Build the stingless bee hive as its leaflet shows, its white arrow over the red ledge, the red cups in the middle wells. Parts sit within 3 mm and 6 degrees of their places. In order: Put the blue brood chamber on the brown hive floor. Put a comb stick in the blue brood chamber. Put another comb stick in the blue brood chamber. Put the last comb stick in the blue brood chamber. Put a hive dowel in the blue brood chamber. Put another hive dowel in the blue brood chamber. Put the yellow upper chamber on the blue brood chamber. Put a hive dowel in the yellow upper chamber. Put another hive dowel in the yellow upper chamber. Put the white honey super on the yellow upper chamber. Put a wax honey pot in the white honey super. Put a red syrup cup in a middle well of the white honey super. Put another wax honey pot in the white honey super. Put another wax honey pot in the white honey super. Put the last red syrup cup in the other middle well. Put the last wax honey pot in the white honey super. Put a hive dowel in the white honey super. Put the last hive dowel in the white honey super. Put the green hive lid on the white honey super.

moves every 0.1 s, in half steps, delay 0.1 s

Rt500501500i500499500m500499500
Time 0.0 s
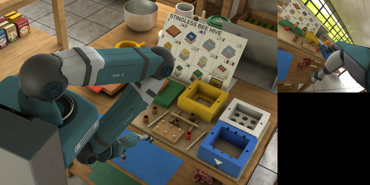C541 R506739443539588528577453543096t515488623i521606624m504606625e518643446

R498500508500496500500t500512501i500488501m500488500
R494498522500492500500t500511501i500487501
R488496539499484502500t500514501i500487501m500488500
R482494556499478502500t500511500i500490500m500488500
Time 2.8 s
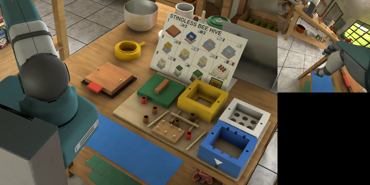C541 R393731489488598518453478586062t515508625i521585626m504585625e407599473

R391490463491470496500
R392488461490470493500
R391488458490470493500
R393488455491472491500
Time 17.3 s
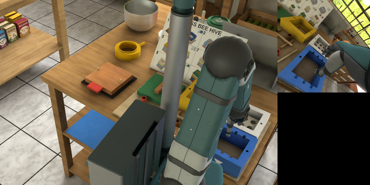C541 R594722458501600502559498580062t515508625i521585626m504585625e549599390

hold
hold
hold
R500514500
R499528497
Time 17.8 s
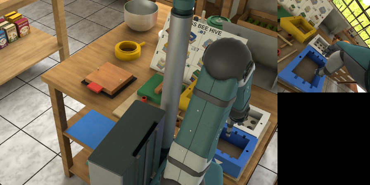C541 R595723458501600502559498580062t515508625i521585626m504585625e549600391

R499542497
R499550497
R498552499
R498544499501498498500
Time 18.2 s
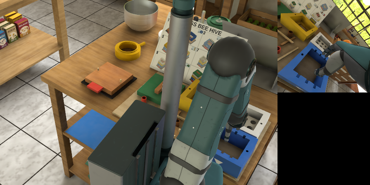C541 R594731458501600502559498580062t515508625i521585626m504585625e555603398

R498532499
R499522497
R501512498
R500506500
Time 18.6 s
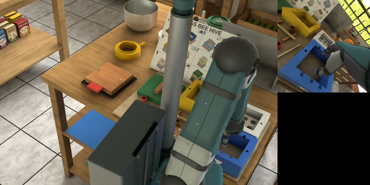C541 R594738458502600502559497581062t515508625i521585626m504585625e558606402

hold
hold
R501510498
R501522498499502502500
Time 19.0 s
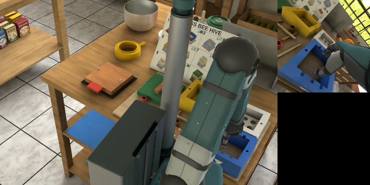C541 R594738458502600502559497581062t515508625i521585626m504585625e558606403

R500532500
R500534500
R500528500
R500520500t500493500i500506500m500506500
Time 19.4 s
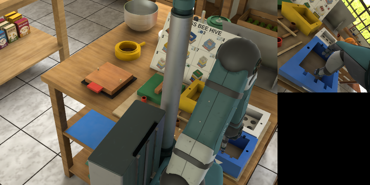C541 R594745458501600501559498580062t515508625i521585626m504585625e562610407

Rt500485500i500518500m500518500
R500504500t500483499m500520500
Rt501484498
Rt501483495i500504498m500514498
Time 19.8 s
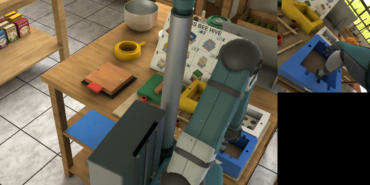C541 R594746458501600502559498580084t515500626i521602625m504596627e563611409

Rt501480494m500514498
Rt501478493m500516497
Rt501475492m499519496
Rt501474491m499522495
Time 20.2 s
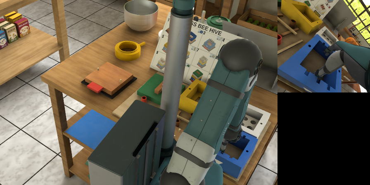C541 R595747458502600502559497580083t515500626i521601626m505595627e563611409

Rt502473490m499524494
Rt502472489m498526493
Rt503471488m498528492
Rt502471488m498530491
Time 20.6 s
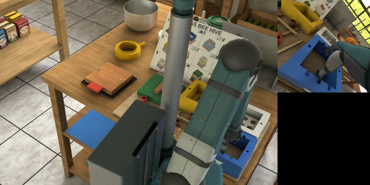C541 R594747458502600503559497580085t514498625i521601626m505595627e563611409

Rt504470488m498532490
Rt501468487m498533489
Rt504466486m497534488
Rt505464485m497535487
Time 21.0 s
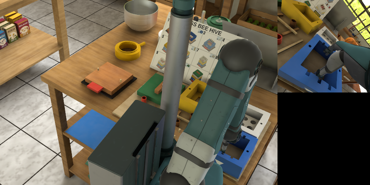C541 R594747458502600502559497580085t513499626i521601626m505597627e563611409

Rt506463483m497537486
Rt507461482m497538485
Rt506459481m497539485
Rt506459481
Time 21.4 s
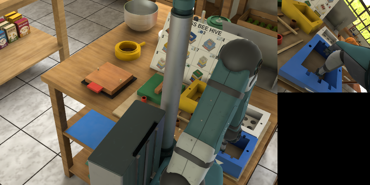C541 R594747458502600502559498580085t514501626i521601626m504599627e563611409

R500500500t506458481
Rm497538484
Rt507457480
hold
R500500500t508456479
R500496500t509455478
R500488500
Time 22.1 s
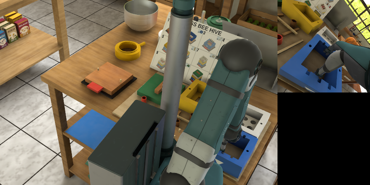C541 R594747458501600501559498581085t514501626i521601626m504600627e563611409

R500478500
R500468500t508454477
R499460506
R497454514500498500500
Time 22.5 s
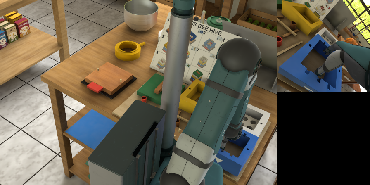C541 R594742458501600502559498581085t517501626i521601626m504599627e559608405

R495442524500494500500
R492434534500492500500m497539484
R488436552500490500500
R484446565500488500500m496539484
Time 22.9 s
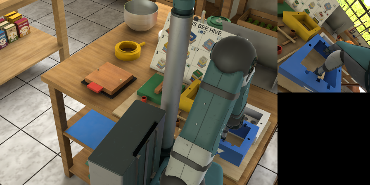C541 R593731464501600501556498583085t517501626i521601626m505599627e553603399

R482458574500488500500t506453477
R483466572503488499500t506453476
R484474561503490499500t506453476
R485478550500492500500
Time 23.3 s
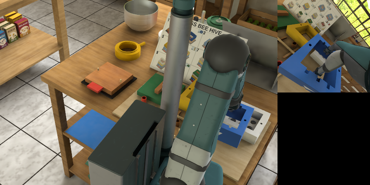C541 R590723478501600502549498587085t518501626i521601626m505600628e551604401

R488482539500494500500
R491486527t505454477m495538484
R496492513503498499500t505455477
Rt505455478
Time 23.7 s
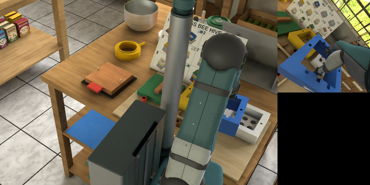C541 R588720485501600501545498589085t517501626i521601626m505600628e550604403

hold
Rm495537484
hold
hold
